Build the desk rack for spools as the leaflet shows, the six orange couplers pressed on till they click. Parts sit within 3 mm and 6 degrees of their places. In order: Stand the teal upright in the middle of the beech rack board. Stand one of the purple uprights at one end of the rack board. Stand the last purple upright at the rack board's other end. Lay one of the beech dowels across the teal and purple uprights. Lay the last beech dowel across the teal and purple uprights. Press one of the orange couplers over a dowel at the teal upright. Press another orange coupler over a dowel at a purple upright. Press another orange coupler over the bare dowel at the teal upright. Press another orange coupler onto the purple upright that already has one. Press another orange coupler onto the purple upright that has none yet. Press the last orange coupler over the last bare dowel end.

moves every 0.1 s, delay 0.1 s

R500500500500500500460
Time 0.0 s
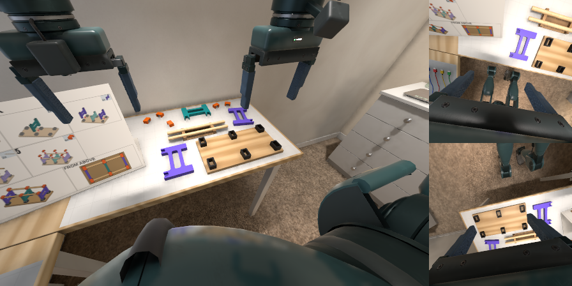C544 R531539323500600500406500466110e601498299 L447540311500600500594500534110e395498257 E480544

R498503506501500500460 L495502496500497500500
R494509516503500501460 L488505489500493500500
R488516530506500502460 L478509480500488500500
R483523542508500503460e487502514 L468513471500483500500
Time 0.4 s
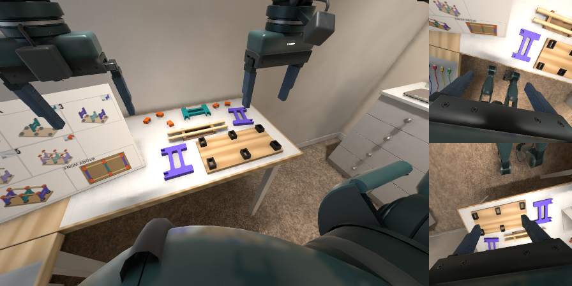C544 R529542328499600503406500466082e600498300 L443542307500600500591500541110e393499255 E480544

R481527549509500503466e483502516 L462516466500480500500
R480528552510500503500e482505519 L460517464500479500500
R479529553511500504500e481507520 L460518464499478500500
R479529553511500504500e479508519 L460518464499478500500
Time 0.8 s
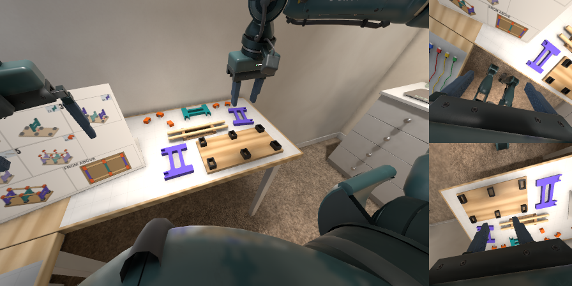C544 R520555352493598518406500467044e591501310 L425550290500600500572499569110e377507233 E480544

R480529554511500504500e477510520 L461518463499478500500
R479528553511500504500e477512520 L463516466500480500500
R480529553511500504500e475514520 L470513472500484501500
R479529553511500503500e473516519 L479510481499488501500
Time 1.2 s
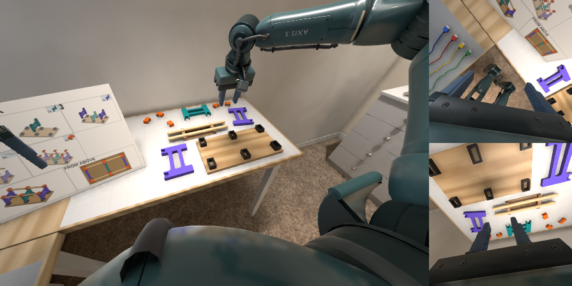C544 R511568375488594533406500467043e580506318 L409557275500600501548499588110e371520213 E480544

R479528553511500504500e471518519 L488506490499493500500
R479529553511500504500 L495502496
R480529551511500504500
R480530552511500504500
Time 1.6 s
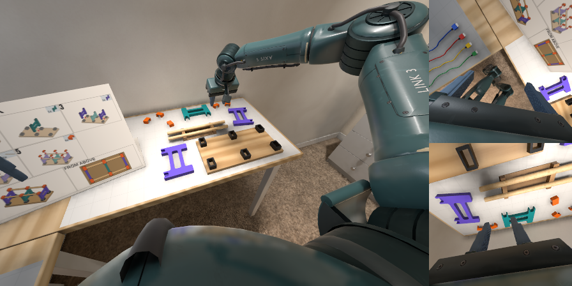C544 R503579395485588545406500467043e570512325 L406559273500600500542500591110e370523209 E480544

R480530550510500504500
R481530547510500504500
R485527537509500503500
R491522523
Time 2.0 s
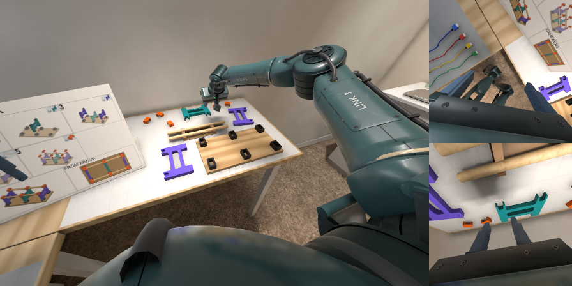C544 R495592416480580557405500467043e555527330 L406559273500600500543500590110e370523209 E480544

R495514511
hold
R499500501501500500500
hold
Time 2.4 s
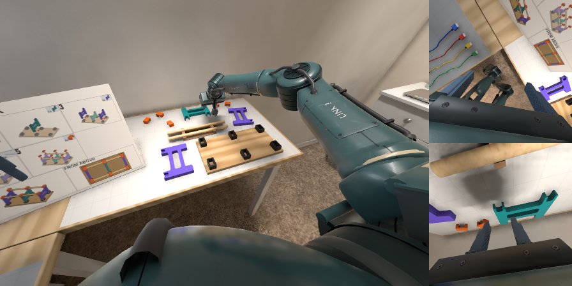C544 R493597420480578559405500467043e549535331 L406559273500600500543500590110e370523209 E480544

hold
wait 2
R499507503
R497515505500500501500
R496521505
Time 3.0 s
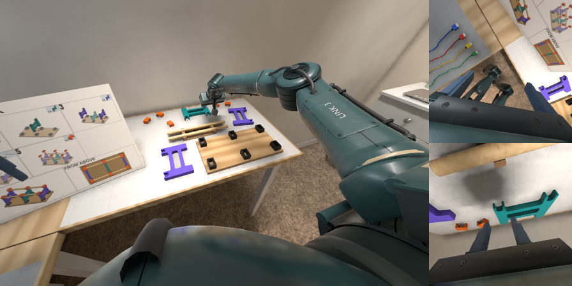C544 R493599421480578559405500467043e547538331 L406559273500600500543500590110e370523209 E480544

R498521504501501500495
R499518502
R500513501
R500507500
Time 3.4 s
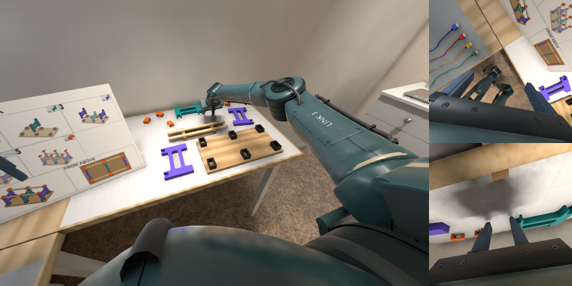C544 R492607423480577560405500468038e544543331 L406559273500600500543500590110e370523209 E480544

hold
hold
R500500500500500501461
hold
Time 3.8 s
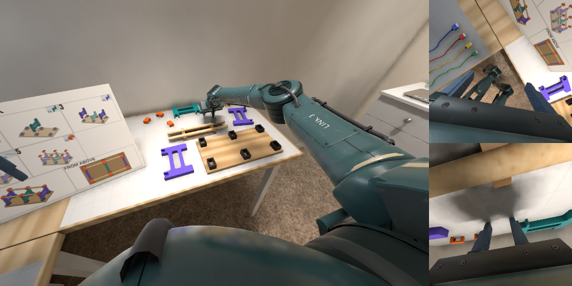C544 R492609423480577560405500468038e543544331 L406559273500600500543500590110e370523209 E480544

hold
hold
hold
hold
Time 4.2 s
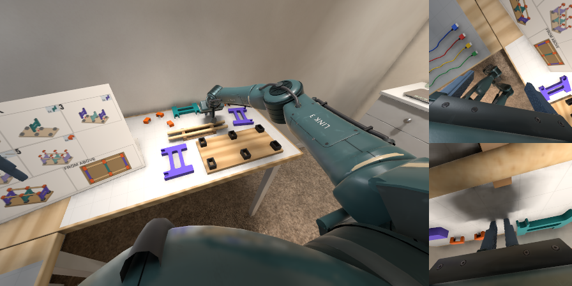C544 R492609423479577560405499468007e544544331 L406559273500600500543500590110e370523209 E480544

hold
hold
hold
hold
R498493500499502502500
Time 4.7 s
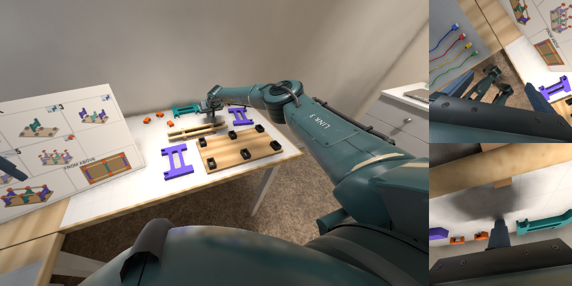C544 R492609423479577560405499468000e544544331 L406559273500600500543500590110e370523209 E480544

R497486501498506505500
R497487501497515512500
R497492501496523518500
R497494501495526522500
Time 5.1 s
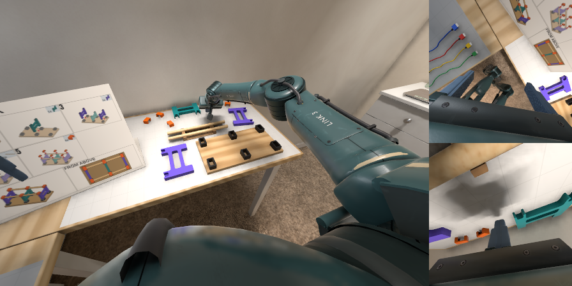C544 R491604423479577561402485484000e544542331 L406559273500600500543500590110e370523209 E480544

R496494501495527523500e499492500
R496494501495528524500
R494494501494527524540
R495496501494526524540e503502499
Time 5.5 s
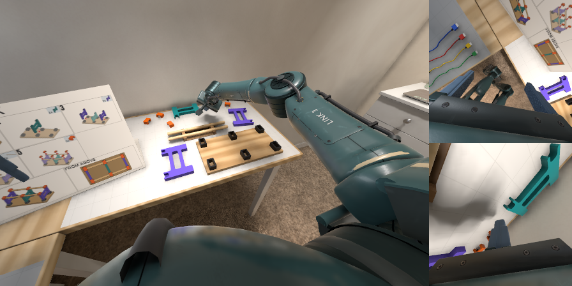C544 R489602423478574564415453525000e543539331 L406559273500600500543500590110e370523209 E480544

R496495501494527525540
R496494501494527525533
R495493501495526525500
R494496501494526525500
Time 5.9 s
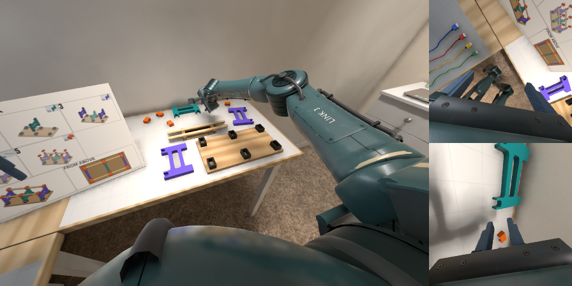C544 R486598424477571567460430560038e544538331 L406558273500600500543500590110e370522209 E480544

R495496501494526525500
R495496501494525526500
R494495501494525526500
R495496501493525526500
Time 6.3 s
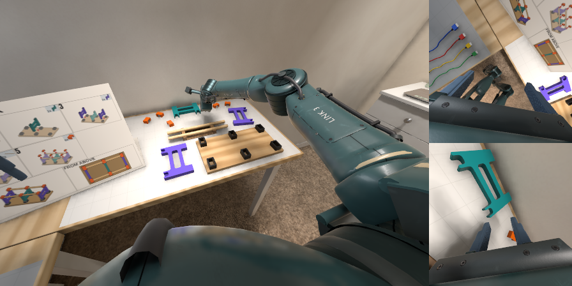C544 R484596424476568569514432572044e543538331 L406558273500600500543500590110e370522209 E480544

R494496501494525527500
R495496502494524527500
R494497501493523527500
R494497501493524527500
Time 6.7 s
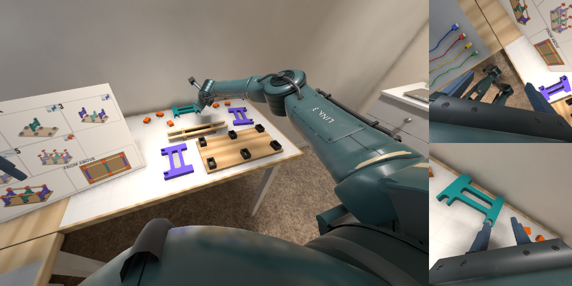C544 R482595425475565571558451565044e542538331 L406558273500600500543500590110e370522209 E480544

R493497501493524527500
R493498501493523527500
R494500501494521525500
R495506501496514517500
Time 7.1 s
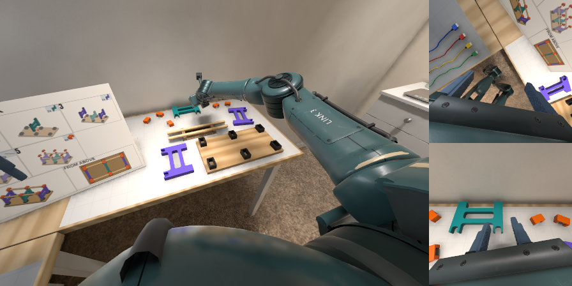C544 R479594425474562574592491539044e541540330 L406558273500600500543500590110e370522209 E480544

R496510501498507509500
R498507501499503504500
R499503500500501501500
hold
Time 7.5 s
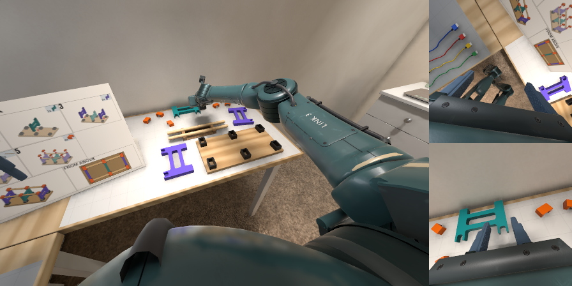C544 R478597426474562574594500533044e539543330 L406558273500600500543500590110e370522209 E480544

hold
hold
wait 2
R499507502
R498514505
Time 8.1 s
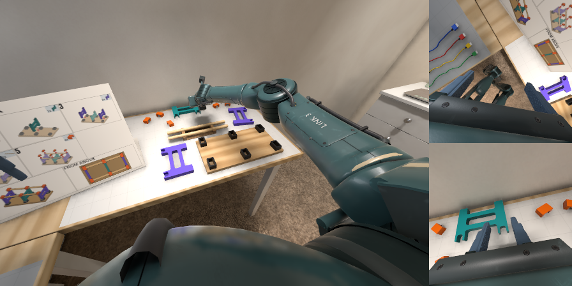C544 R478597426474561575594500533044e538544330 L406558273500600500543500590110e370522209 E480544

R498520504499499501500
R499520503499499501494
R500517502
R499512501
